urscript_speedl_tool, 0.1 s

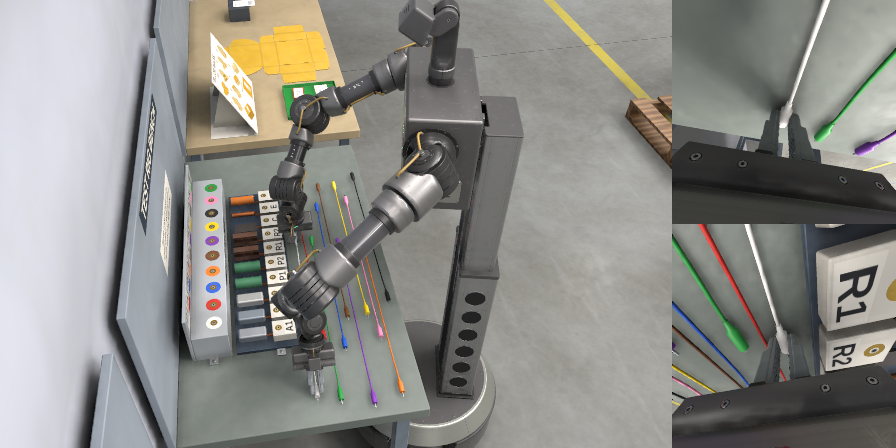R -161 1476 1528, -4 96 29, -99 0 -15, 12. L -77 1476 943, 6 90 -43, 99 0 14, 12. Base. Camera 1494, -1 68 73, 100 2 0

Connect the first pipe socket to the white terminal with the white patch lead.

speedl(in_tool([0.003, 0.002, -0.019, 0.00, 0.00, 0.00]), a=5) # right
rq_move(254) # right
speedl(in_tool([-0.002, 0.002, -0.020, 0.00, 0.00, 0.00]), a=5) # left
rq_move(255) # left
set_base([0.000, 0.000, 0.00])
